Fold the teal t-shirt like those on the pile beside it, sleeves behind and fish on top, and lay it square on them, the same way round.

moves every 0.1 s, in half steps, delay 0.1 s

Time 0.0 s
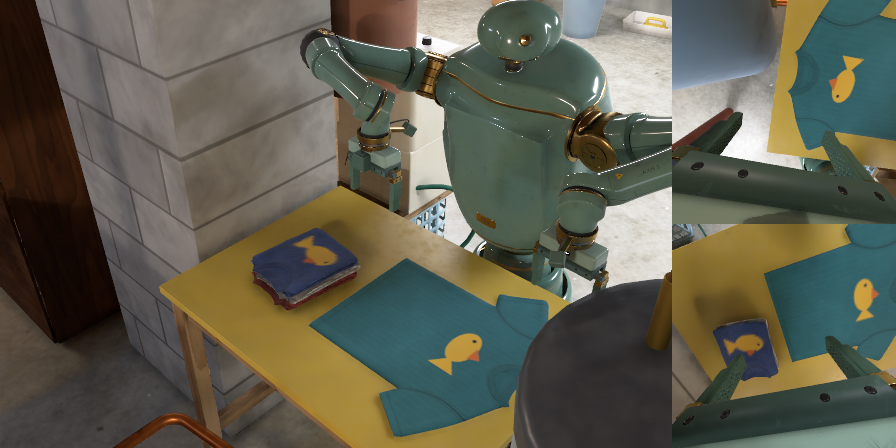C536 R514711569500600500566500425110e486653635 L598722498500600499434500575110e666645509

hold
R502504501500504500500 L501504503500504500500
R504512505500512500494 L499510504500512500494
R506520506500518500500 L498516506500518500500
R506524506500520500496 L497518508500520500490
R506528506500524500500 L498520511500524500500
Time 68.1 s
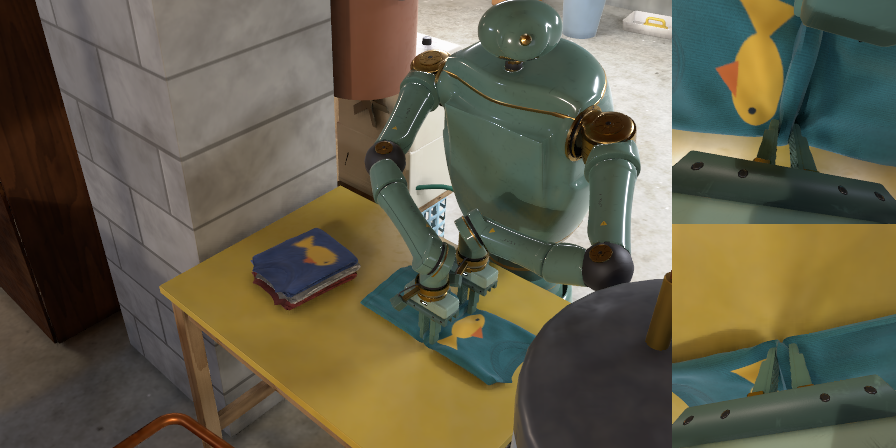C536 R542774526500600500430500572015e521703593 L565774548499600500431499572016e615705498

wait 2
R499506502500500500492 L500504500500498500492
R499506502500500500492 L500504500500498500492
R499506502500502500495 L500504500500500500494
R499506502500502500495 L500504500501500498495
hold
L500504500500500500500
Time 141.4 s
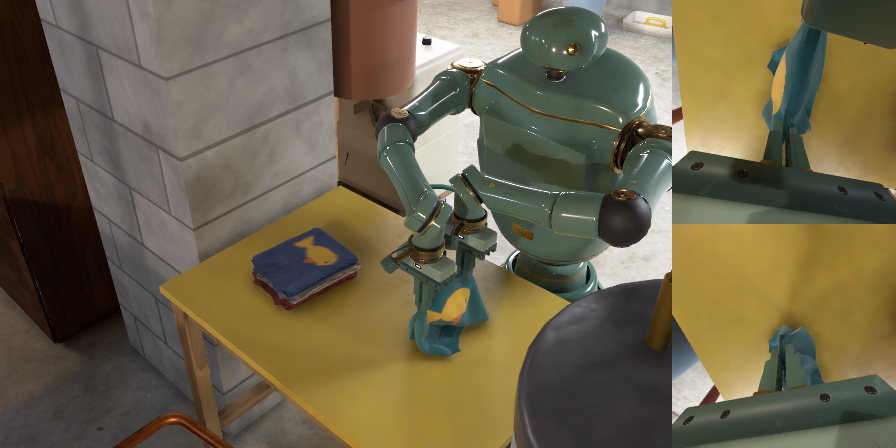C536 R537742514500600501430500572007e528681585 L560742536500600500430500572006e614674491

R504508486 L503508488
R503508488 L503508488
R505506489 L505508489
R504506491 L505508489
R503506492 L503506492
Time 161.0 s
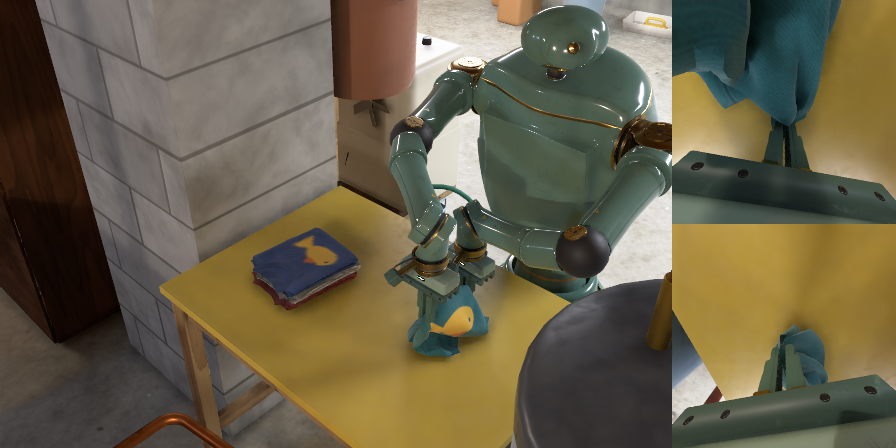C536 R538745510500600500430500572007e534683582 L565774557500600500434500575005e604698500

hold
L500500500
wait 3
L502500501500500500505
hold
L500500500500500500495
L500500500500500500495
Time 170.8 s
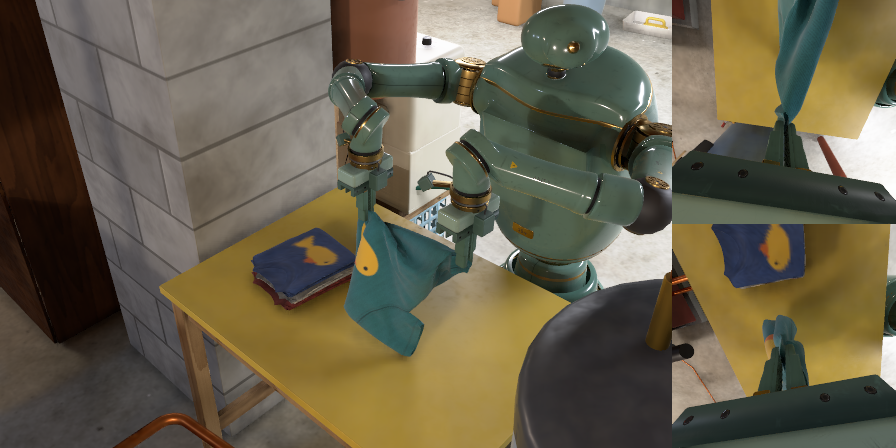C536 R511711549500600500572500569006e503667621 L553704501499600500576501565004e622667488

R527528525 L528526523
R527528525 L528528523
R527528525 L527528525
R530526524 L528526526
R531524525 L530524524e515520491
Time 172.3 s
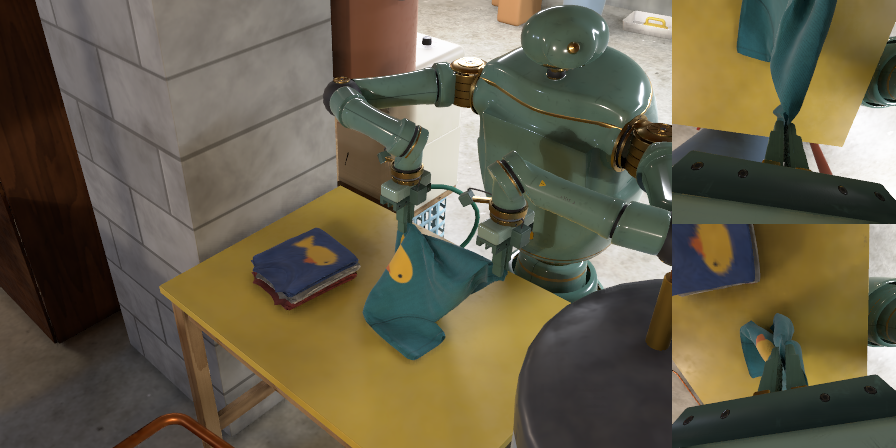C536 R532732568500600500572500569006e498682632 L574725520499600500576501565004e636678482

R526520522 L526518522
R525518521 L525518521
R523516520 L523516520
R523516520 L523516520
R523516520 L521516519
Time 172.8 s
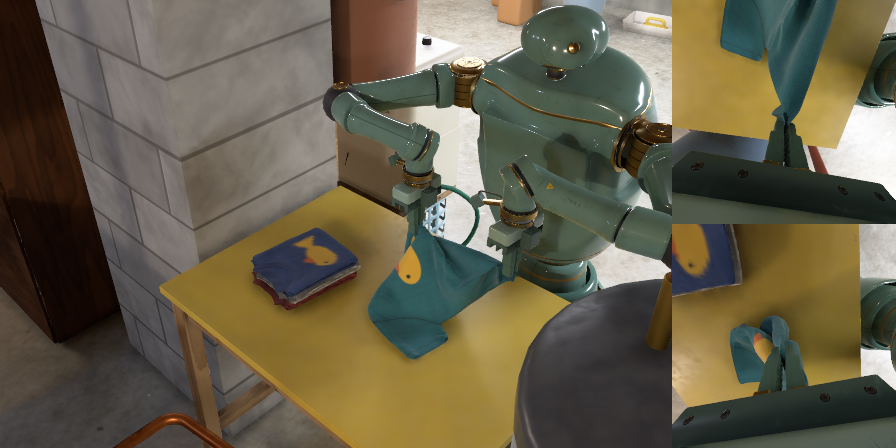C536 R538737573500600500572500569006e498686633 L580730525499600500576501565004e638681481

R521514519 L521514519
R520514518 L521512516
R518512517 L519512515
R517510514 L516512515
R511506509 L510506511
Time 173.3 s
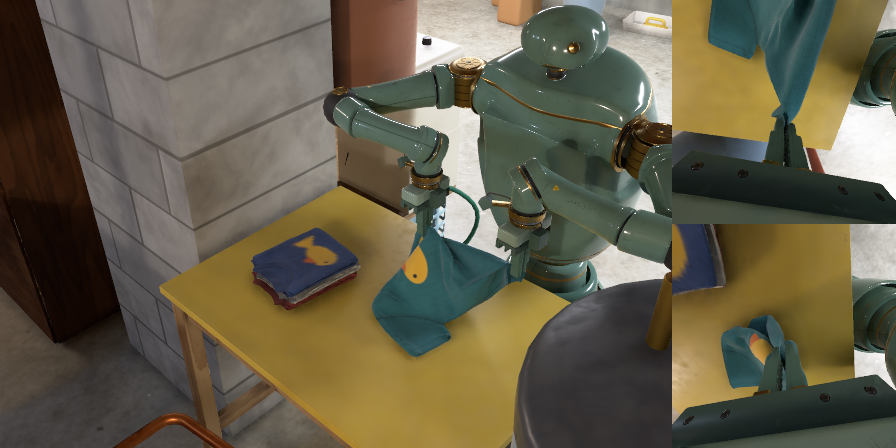C536 R543741578500600500572500569006e498689634 L585733529500600500576500565004e639683481

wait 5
R500500500
hold
R500500500
R500500500 L502500501
hold
R502502501
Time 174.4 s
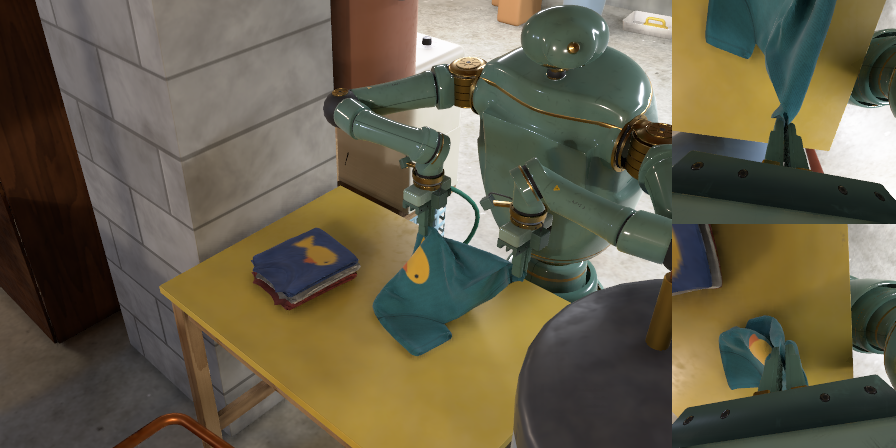C536 R544741578500600500572500569006e498690634 L586734530500600500576500565004e639683481

R504514505
R507528507
R510540511
R510546514500498500500
R510548514
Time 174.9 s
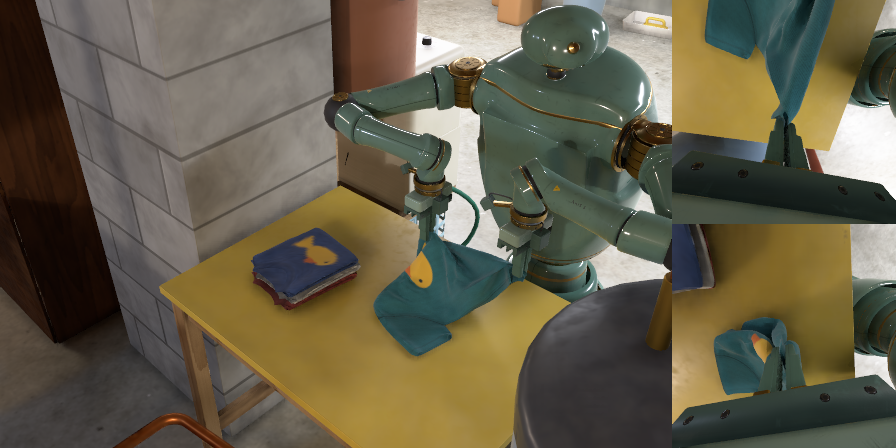C536 R545748580500600500572500569006e498695635 L586734530500600500576500565004e639683481

R508546513
R510542511
R508534510500500500507
R504520508
R499506504500502500514
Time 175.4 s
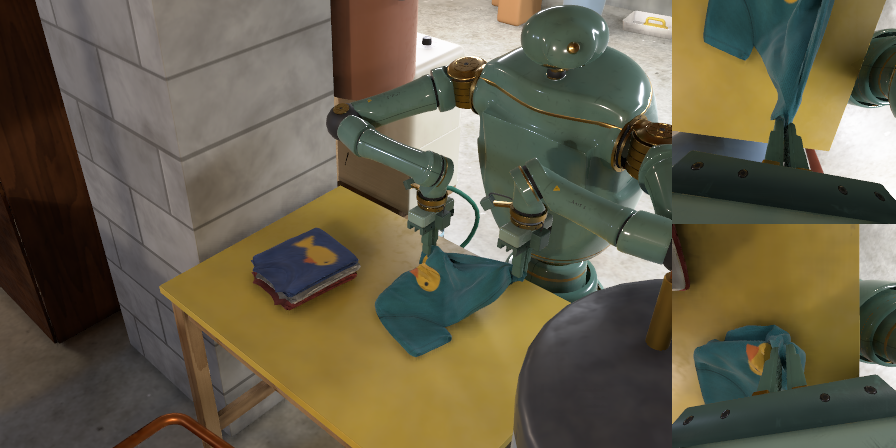C536 R547759582500600500571500570013e499701637 L586734530500600500576500565004e639683481

R495490504
R493478503500500500500
R489468498500494500500
R483462493500492500505
R479460489500490500500
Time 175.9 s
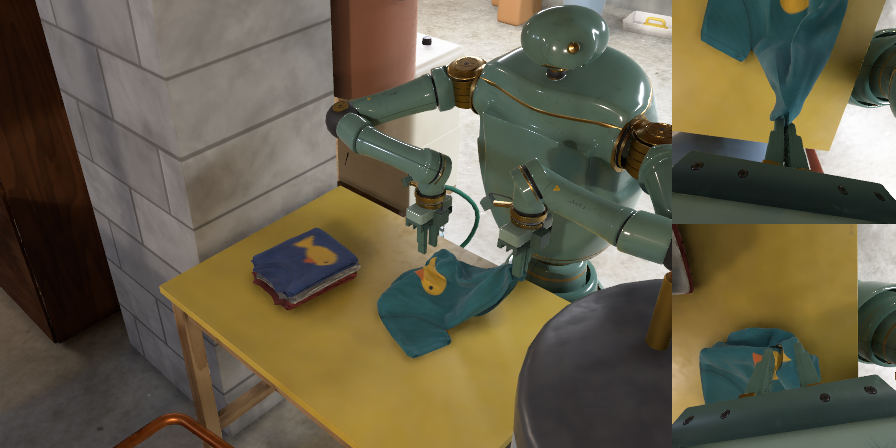C536 R545755582500600500570500571033e498697638 L586734530500600500576500565004e639683481

R477462485500486500500
R475472479500484500500
R474484474500484500504
R475494465499482502500
R478498457499478502500
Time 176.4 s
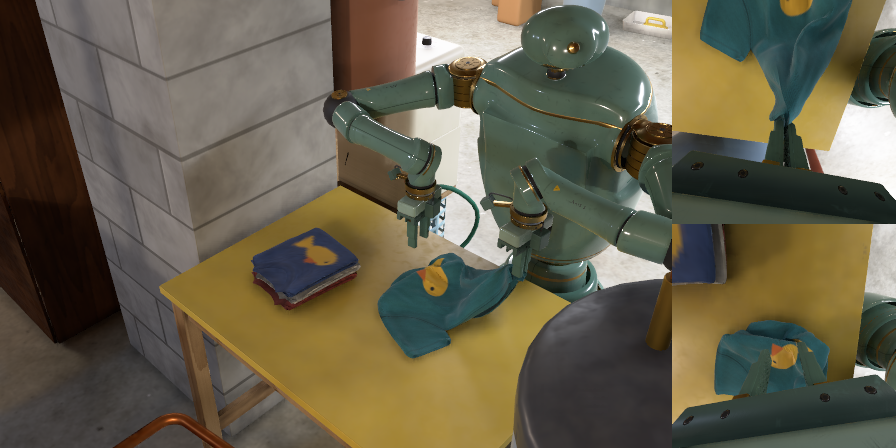C536 R538748577500600500560500580037e498691636 L586734530500600500576500565004e639683481

R481500445500476500500
R484498437500474500503
R487498432499474502500
R489498429499474502500
R490500431499476502500
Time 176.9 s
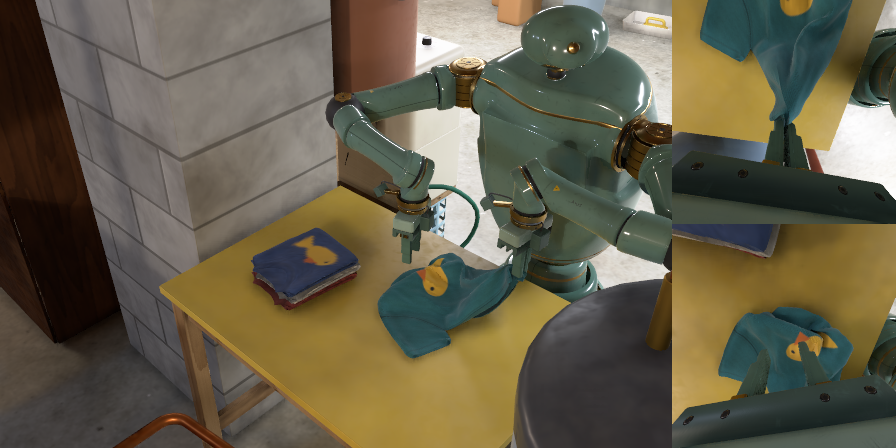C536 R534748561500600500540500592040e501689623 L586734530500600500576500565004e639683481

R492502435500476500500
R494508436498478499500
R497512436497478501500
R498518437497480501500
R502522439499480502500
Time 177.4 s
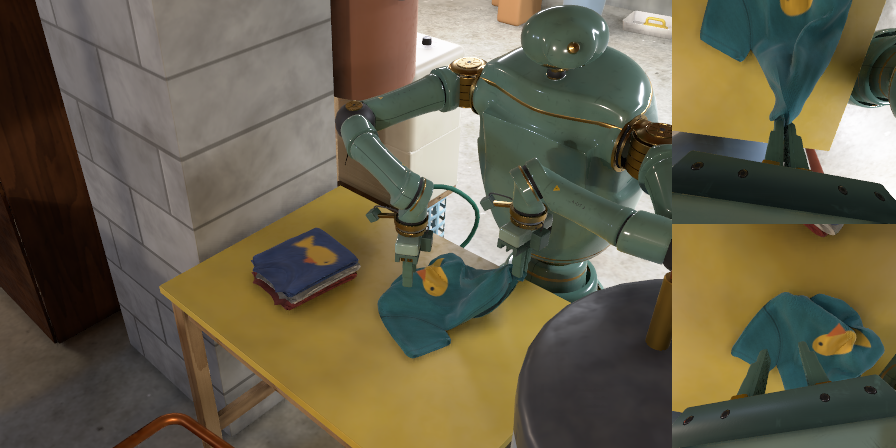C536 R532750543500600501520499598040e507688609 L586734530500600500576500565004e639683481

R501528443499482502500
R501528448499484502500
R502528453497486501500
R502528461497486501500
R500532467499488502500
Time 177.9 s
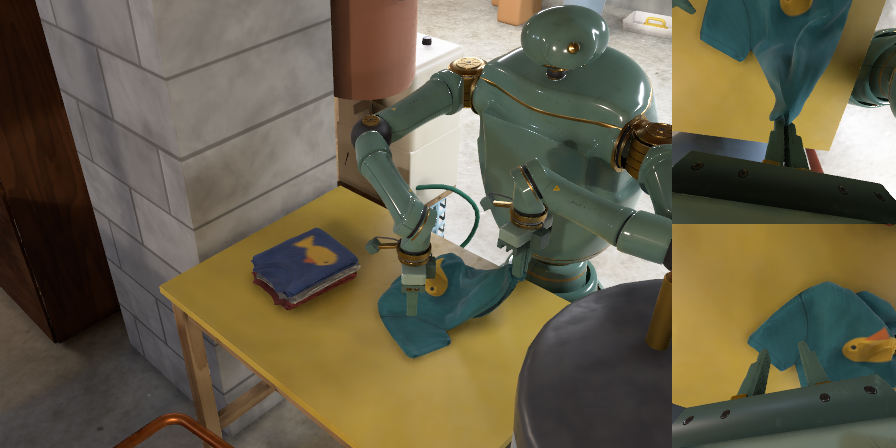C536 R532757529500600500504500600040e516692598 L586734530500600500576500565004e639683481

R500536471500492500500
R502536475498492499500
R503532481497494501500
R500518488
R501506498
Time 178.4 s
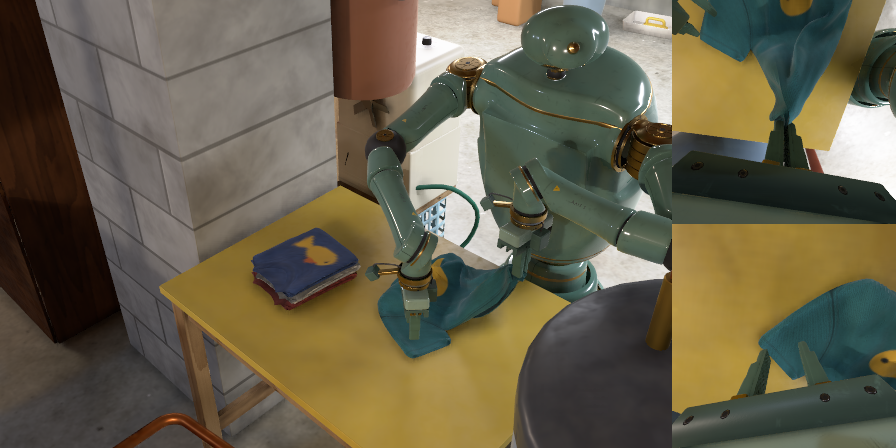C536 R533766522500600500497500600040e522697592 L586734530500600500576500565004e639683481

R499500502500500500500
hold
hold
R500504500500504500500
R498510499500506500500
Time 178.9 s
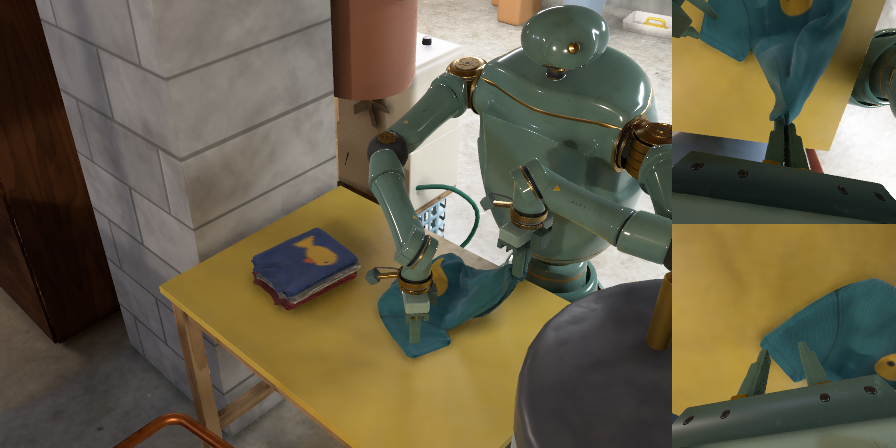C536 R532766522500600500497500600040e523697592 L586734530500600500576500565004e639683481

R497514498499508502500
R494516498499510502500
R494518498500512500500
R494518498500510500500
R495516497500510500500
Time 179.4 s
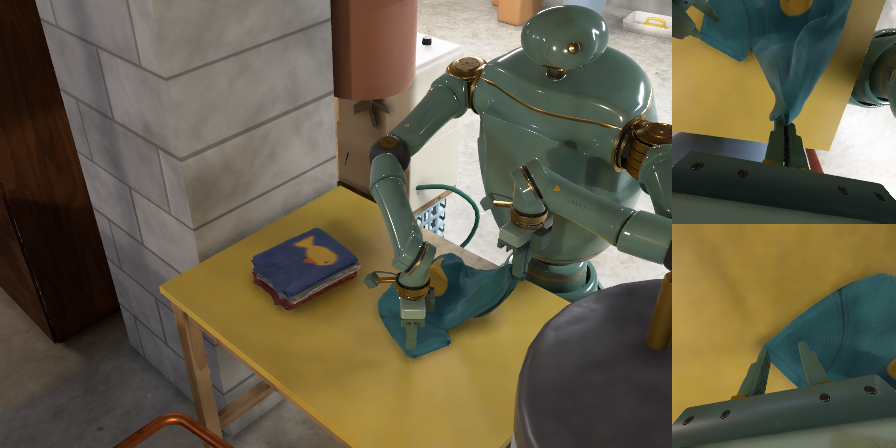C536 R531771521500600500506500600040e524700592 L586734530500600500576500565004e639683481

R497512498499508502500
R498506499
hold
hold
hold
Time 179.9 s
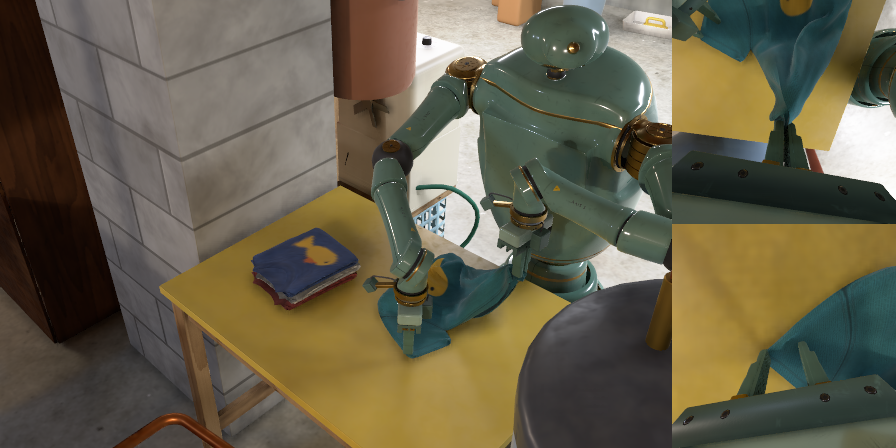C536 R530773521499600500510500600040e525701591 L586734530500600500576500565004e639683481

R501500503
R501502503
R500504500
R500506500
R502506501
R502504501
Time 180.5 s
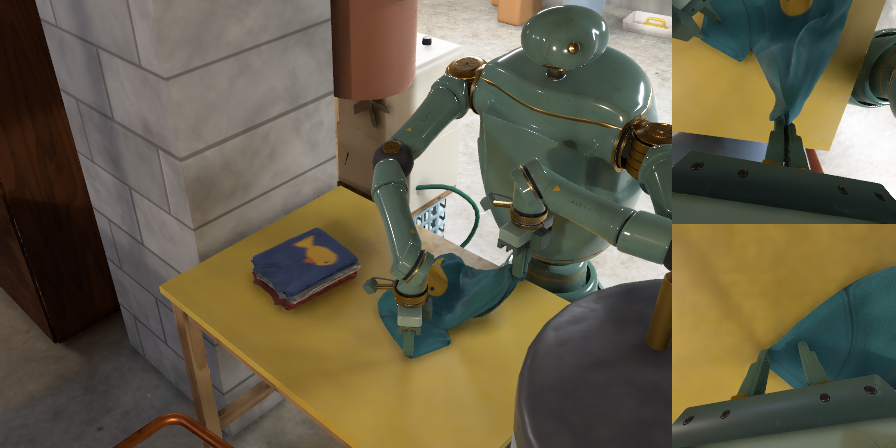C536 R530775521499600500510500600040e525702591 L586734530500600500576500565004e639683481

R500504500
R500504500
R500504500
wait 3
R500504500500500500494
hold
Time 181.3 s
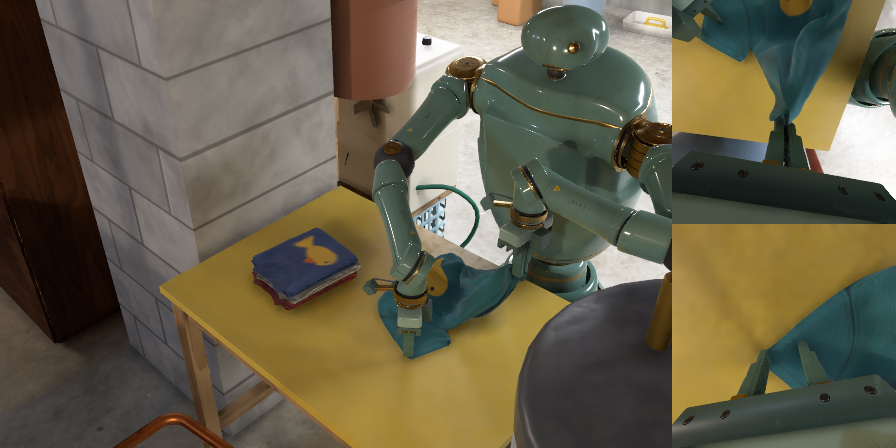C536 R530775521500600500510500600040e526702591 L586734530500600500576500565004e639683481

hold
hold
R501504503500500500494
hold
hold
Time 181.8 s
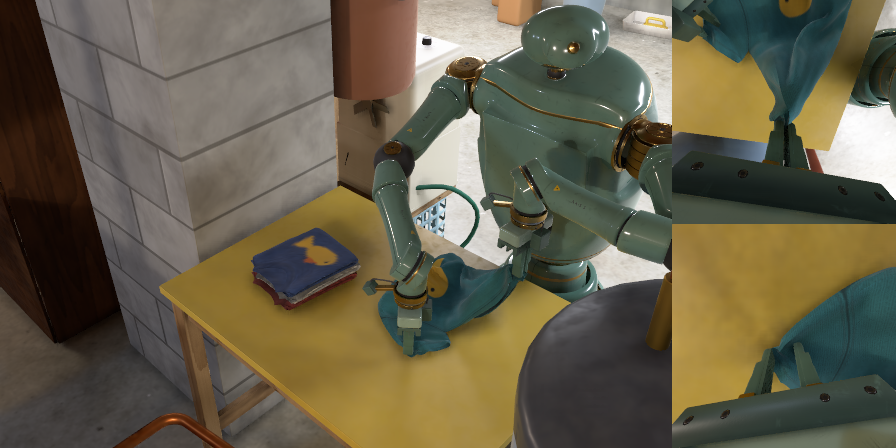C536 R530775521500600500510500600028e526702591 L586734530500600500576500565004e639683481

hold
R500504500500500500494
hold
hold
hold
R500506500500500500493
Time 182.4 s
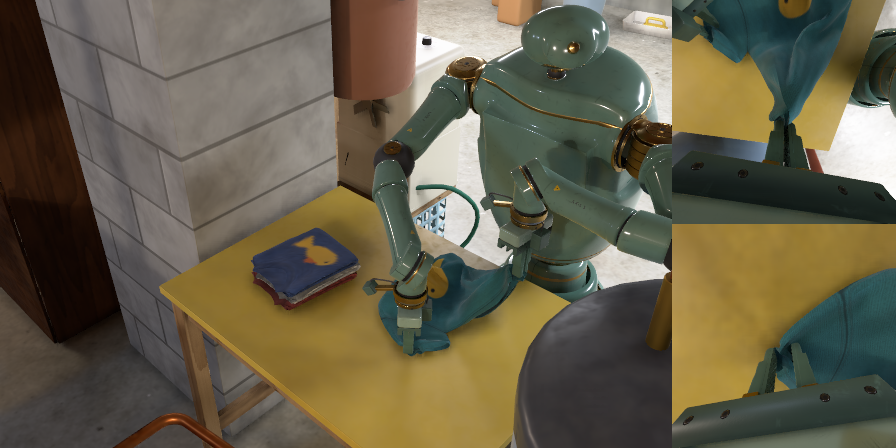C536 R530775521500600500510500600022e526702591 L586734530500600500576500565004e639683481

hold
R501504503500500500497
hold
hold
hold
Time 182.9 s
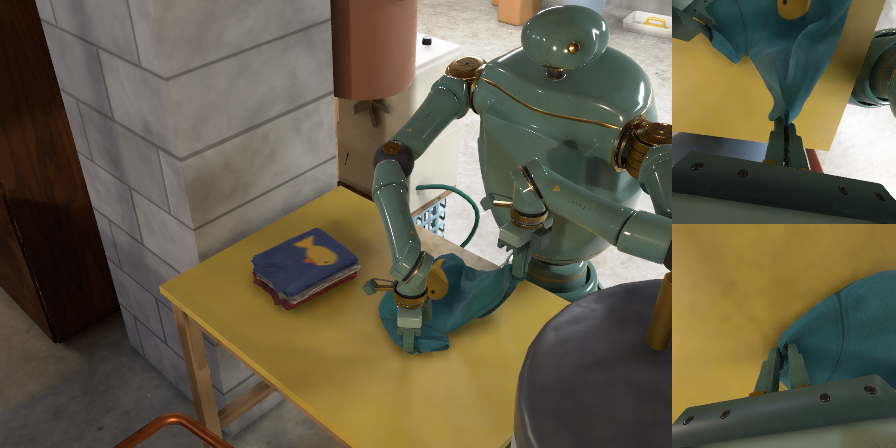C536 R530775521500600500510500600013e526702591 L586734530500600500576500565004e639683481

hold
hold
R500504500502500501493
R500504500502500501494
hold
R501504503500500500495
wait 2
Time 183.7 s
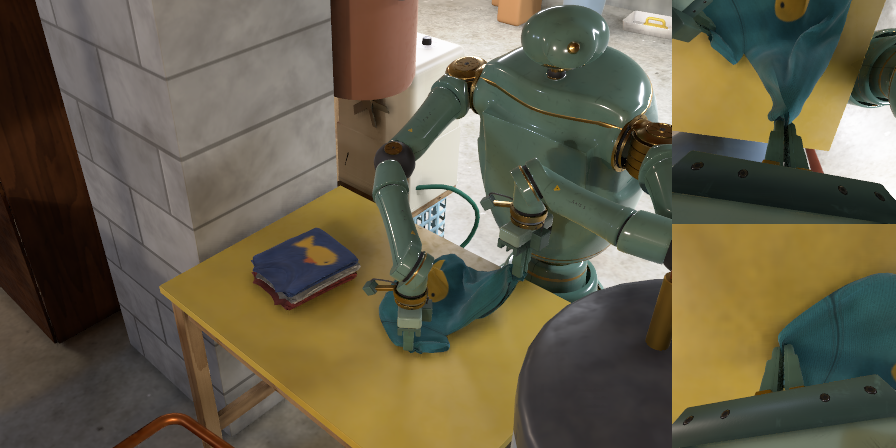C536 R530775521500600500510500599003e526702591 L586734530500600500576500565004e639683481

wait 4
R499490502500504500500 L500498500
R498474503499506502500 L499494497500498500500
R497462505499508502500 L499492497
R497458508499508502500 L501492498
R497456508499508502500 L501492498
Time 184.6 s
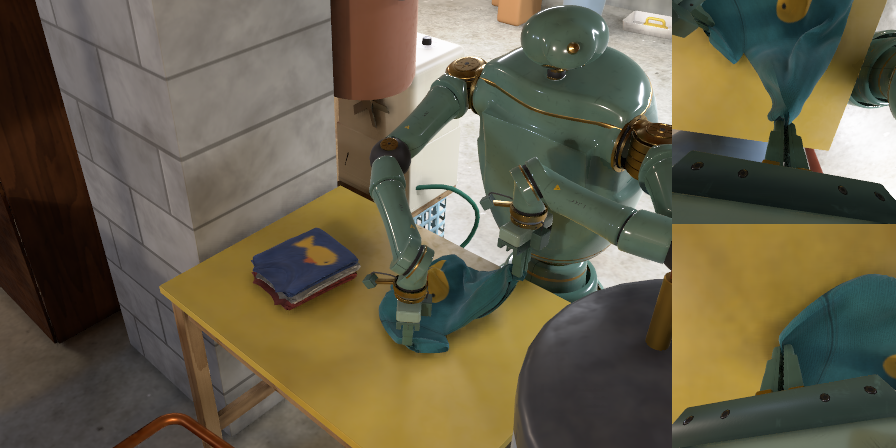C536 R530769521499600499515501599003e522698593 L586733529500600500575500566004e640682481

R495456508499508502500 L499490497
R495452508499508502500 L498488496
R493452510499508502500 L498486496
R493450510498508503500 L499486494
R492450512498510503500 L499484494
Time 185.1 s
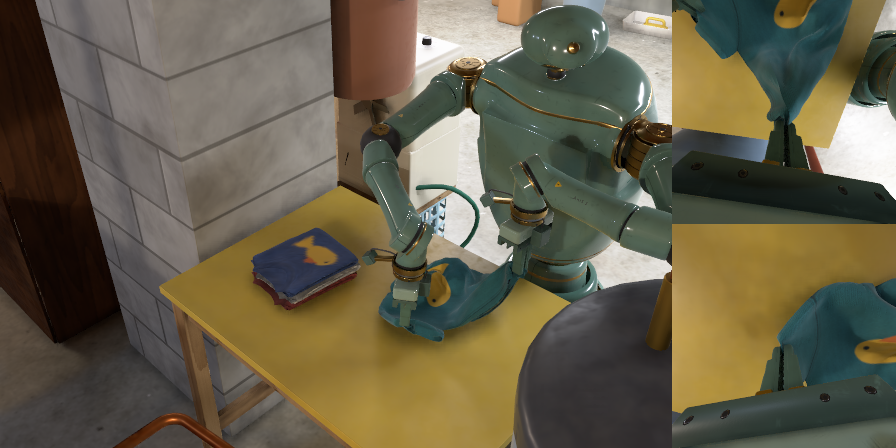C536 R528757524496600498522503598003e517691596 L585730528500600500575500566004e640680481

R493448514498510503500 L497482493e503496499
R492446516498512503500 L497480491
R491446518498512503500 L498478489499500502500
R488446518498512503500 L499474487498500503500
R489444521497512505500 L497470486498502503500
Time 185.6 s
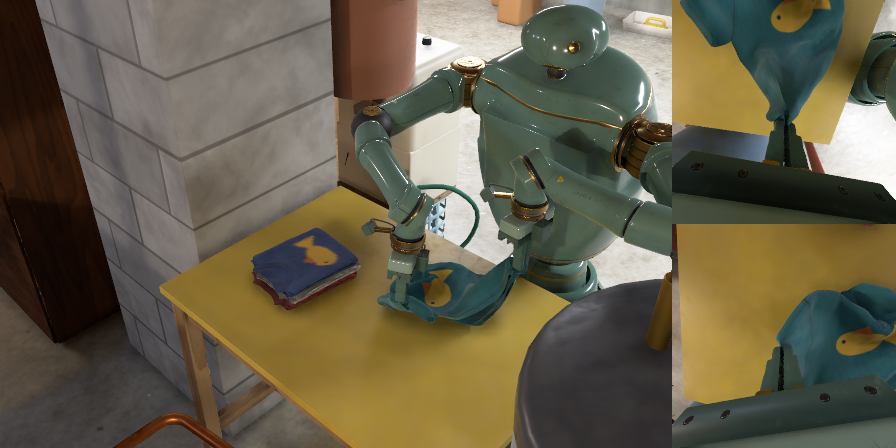C536 R526743528493600495531507595003e512682601 L585725525499600500575501566004e642677481

R486444525495512504500 L494468484497502505500
R485444526495512504500 L494468484497500505500
R485442526497512505500 L493466481497500505500
R485442526497512505500 L492464480496500507500
R485442526495514504500 L492462480496500507500
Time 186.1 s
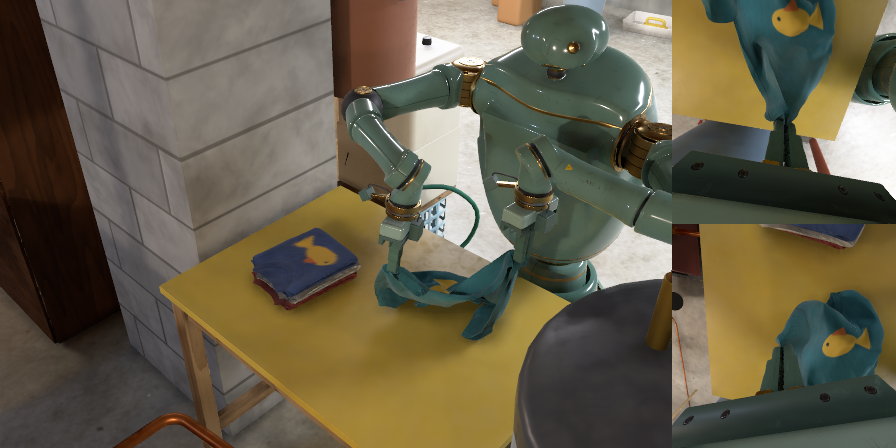C536 R522728534487599492541512590003e508673609 L583716521494600497575506566004e645672481

R484442525495514504500 L488460482496500507500
R482440524496512507500 L485460483496500507500
R481440526496512507500 L483460482495500508500
R482438524494512506500 L482458481495500508500
R480436523494512506500 L477454480495500508500
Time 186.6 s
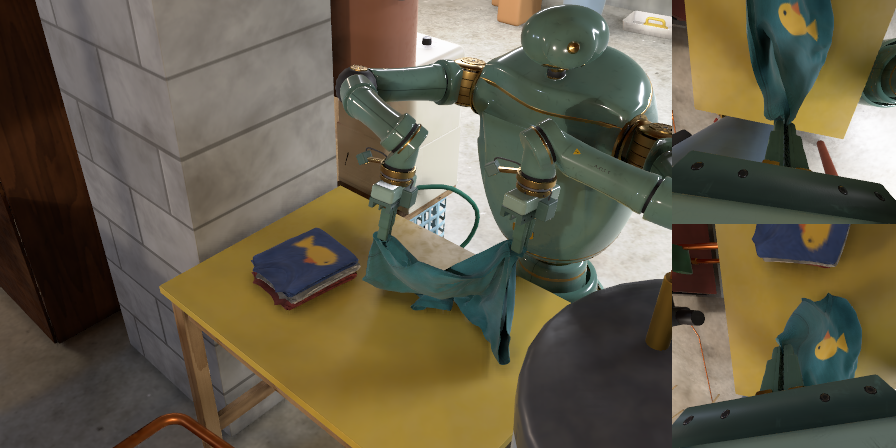C536 R517713541481598489551519584003e505664616 L579706515488599493574514565004e645667482

R477436523494512506500 L473450480493500510500
R476436522494510506500 L470448476493500510500
R476434522494510506500 L467448474493500510500
R475434520493512507500 L464446471492500512500e482490505
R472436520491512506500 L462446470491500513500
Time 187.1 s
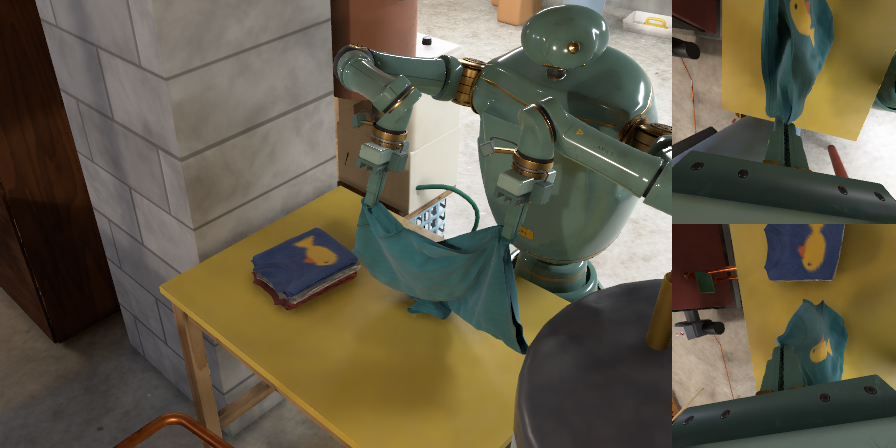C536 R510695546475596485557527577003e505655624 L571693509480597488573523564004e642662483

R472438517491510506500 L460448469492500512500
R472440517493510507500 L460448469492500512500
R473444516493510507500 L460450469491500513500
R474448514493508507500 L459452468491500513500
R472454513493506507500 L458458470492500512500
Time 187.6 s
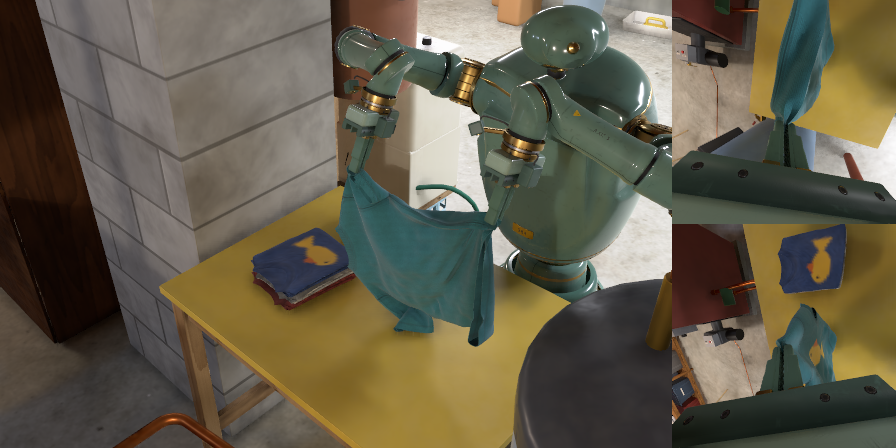C536 R503680550468593481562536569003e506648630 L561679500469593482570535563004e636659485

R473460511493506507500 L459464471492500512500
R473466509493506507500 L459468471492500512500
R472468506495504508500 L461470472495500511500
R468470501493504510500 L459472475495500511500
R464470496492504509500 L456474476493500510500
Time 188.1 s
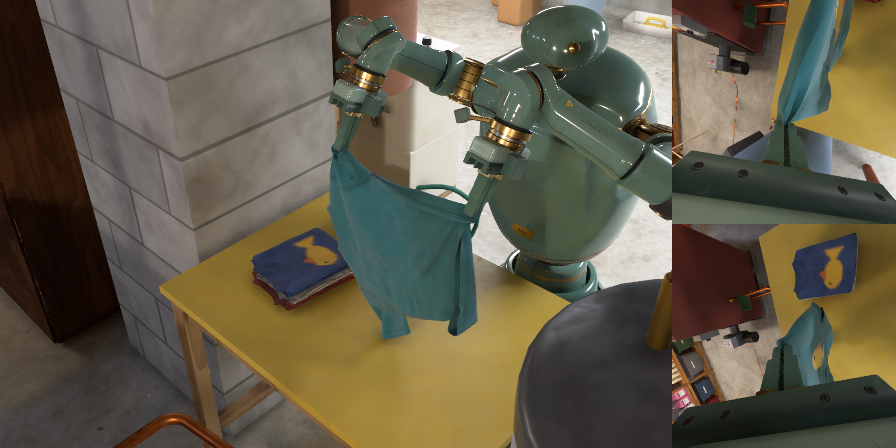C536 R495670553461589477563544564003e507644633 L550670492461589477566544560004e629658488

R462474492493504507500 L456476476493498510500
R461476491495504508500 L456478476493498510500
R460476488493502510500 L457478479493500510500
R459478485492502509500 L455478480493500510500
R459480483493502507500 L455480480493500510500
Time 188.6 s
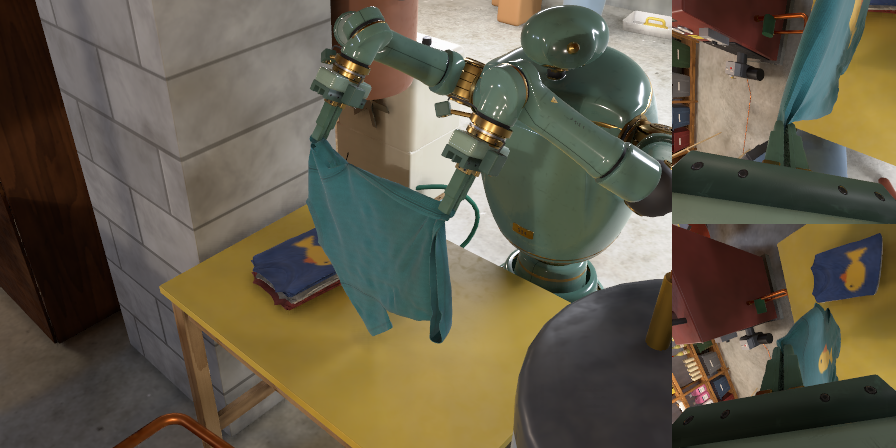C536 R485664550454585473561552560003e508644632 L538664486455585473562552558004e620659491

R457482481495502508500 L455484480493500510500
R457484481495502508500 L457486481495500508500
R460486481495502508500 L459486483495500508500
R462488482495500508500 L459486485495500508500
R463490483495500508500 L462488485495500508500
